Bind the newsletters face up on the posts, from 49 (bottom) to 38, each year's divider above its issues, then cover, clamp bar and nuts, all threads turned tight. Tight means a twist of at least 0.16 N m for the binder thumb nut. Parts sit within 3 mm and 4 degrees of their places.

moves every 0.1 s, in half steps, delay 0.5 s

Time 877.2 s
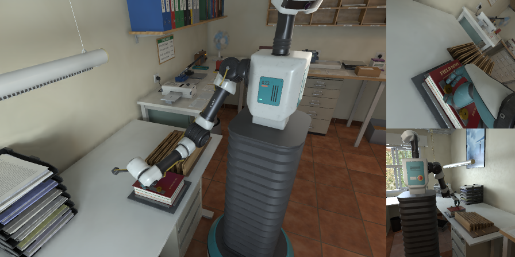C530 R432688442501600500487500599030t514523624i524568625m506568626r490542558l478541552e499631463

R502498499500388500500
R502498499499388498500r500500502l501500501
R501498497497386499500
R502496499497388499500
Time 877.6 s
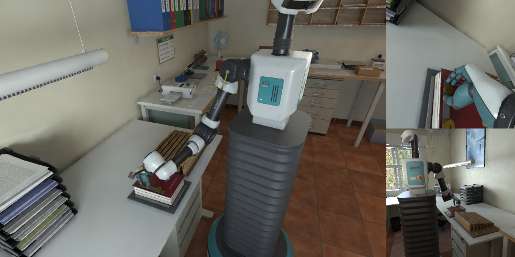C530 R432688442501600500424500565032t514523624i524570625m506571626r490541563l478540557e509638478

R502496499497396499500
R502496499497400499500
R501496497497410499500
R499496498499418498500
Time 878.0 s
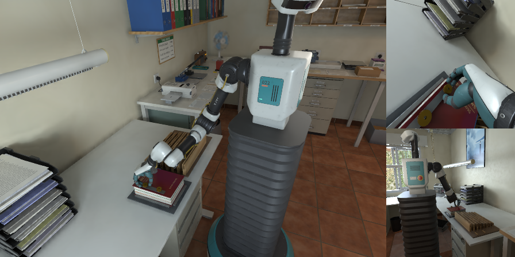C530 R432688442500600501400500494031t515524624i524570625m506570626r490541566l479540559e511637501

R499498498499426498500
R499498498499428498500
R500498500499428498500
R500496500499426498500
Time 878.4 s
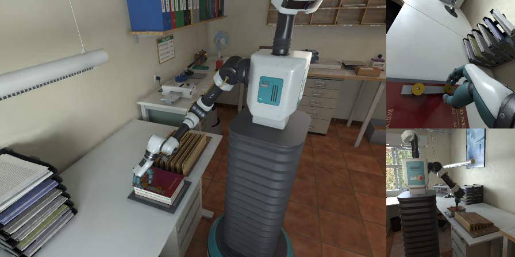C530 R432688442500600501428500430031t515524624i524570625m506570626r490541566l479540559e502626518

R499494498499422498500
R501494497501414497500
R502494496501406497500
R502496496501398497500
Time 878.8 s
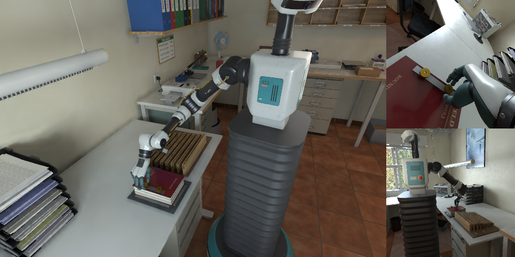C530 R432688442499600501472500404031t515524624i524570625m506570626r490541566l479540559e492617521

R503496498499392498500
R503496498501390497500
R506494499502394499500
R508492498503412498500
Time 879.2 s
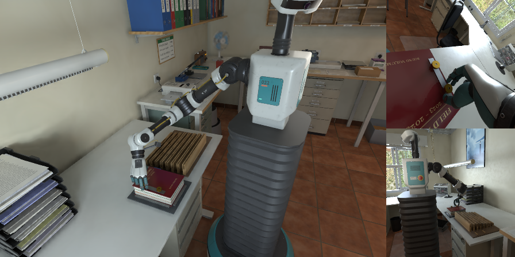C530 R432688442499600501526501403031t515524624i524570625m506570626r490541566l479540559e484616512

R509492499503436498500
R507492500503466498500
hold
hold
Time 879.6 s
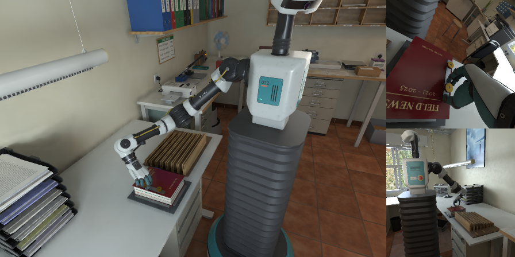C530 R431689442499600499583501444031t515524624i524570625m506570626r490541566l479540559e479618487

hold
hold
R504494500t500504500i500495500m500494500
R504494500500502500500
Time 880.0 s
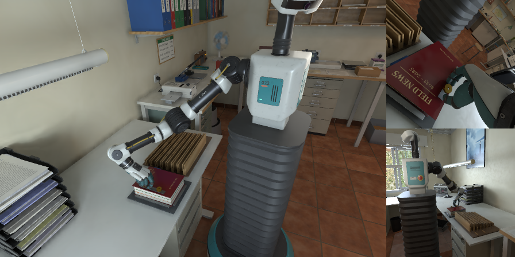C530 R432688441500600500598500479031t515524624i524570625m506570626r490541566l479540559e477613468

Rt500504500i500495500m500494500
Rt500504500i500494500m500494500
R504496502500502500500t500499500m501494500
R504496502500504500500t499500500i499499500m500499499
R504496502500510500500t501511497i499495498m500495497r500500499
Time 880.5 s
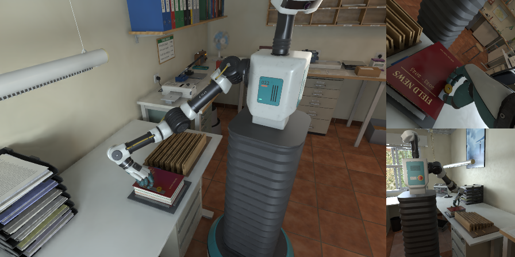C530 R432688441500600500598500479029t515525624i524569625m506568626r490541566l479540559e477613467

R502496503501518502500t502523493i498490496m499491495r500500497l500500497
R504496502499538503500t503525492i498488496m500489495
R504494502498558501500t504524492i498487496m500489495r500500497
R502494503498582501500t505526490i497485495m500488494r500500497l501500498
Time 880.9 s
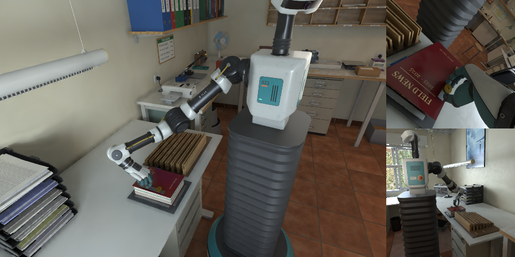C530 R432688441500600500598500478020t515527625i524564626m506562626r490541566l479540559e477613467

R502496503500598500500r500500497l501501498
R504494502500608500500r500500497l500501498
R505494501497610499500r500500497l500500498
R505494501497602499500l500500498
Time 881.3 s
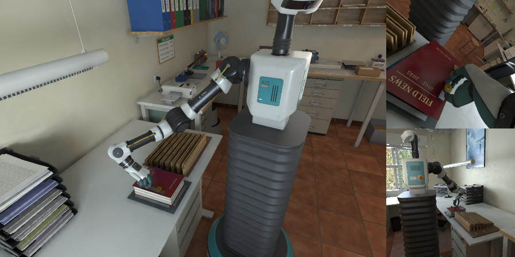C530 R431688441500600501594501465017t514530624i524563625m506560625r490541564l479540557e477615473

R505496501498592501500m499488495r500501497l500501498
R506496499498584501500
R506494499498578501500
R506496499498576501500t506525490r499501499l500501499
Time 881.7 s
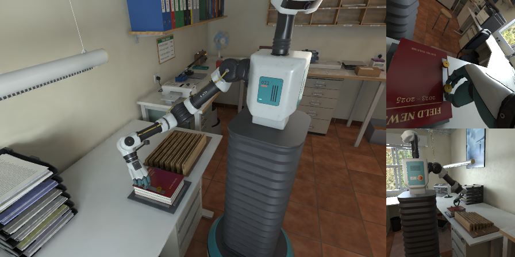C530 R431688441499600501557501418016t514530624i524563626m507560625r490541560l479540554e481618498

R505494497498576501500
R505494497498576501500
R505494497500578500500
R504494495501584502500
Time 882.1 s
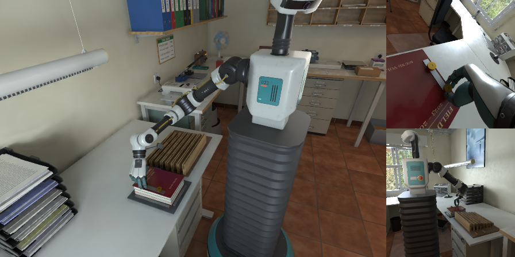C530 R431688442500600501496501400016t514530624i524563625m507561625r490541557l479541552e486615517

R504496495501592502500
R504494495501602502500
R502494496501610502500
R501494495501614502500t507525490r500501499
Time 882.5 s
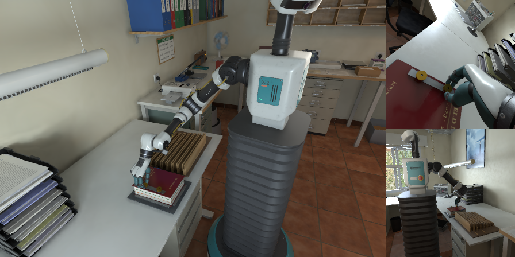C530 R431688442500600500448500414016t514530624i524563626m506560625r490542556l478542551e495619521

R501494495501614502500
R502494496501614502500t512526491
R502494496501614502500
R500494493500612500500t514525491m499491496
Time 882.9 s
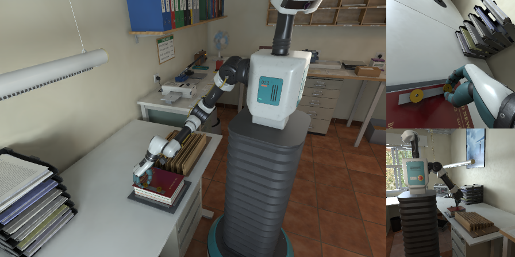C530 R431688442501600500409501459016t514530624i524563626m507561625r490542556l478542551e506631514

R498492489500612500500t515524490i498485494m499495497
R496492489501612502500i498484494m499498499
R493492488501612502500t509520492i498487495m500498498
R490490487501604502500t509521492i498485495m500495498
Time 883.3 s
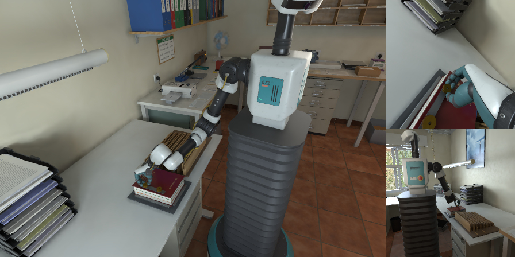C530 R432688443500600500406500533014t509531623i524562625m507558624r490543556l478542551e511639493

R489490490501582502500
R492490491500554500500t511515495m500492498
R494490490498528501500i497486495m499490496
Rt512514495m499489496
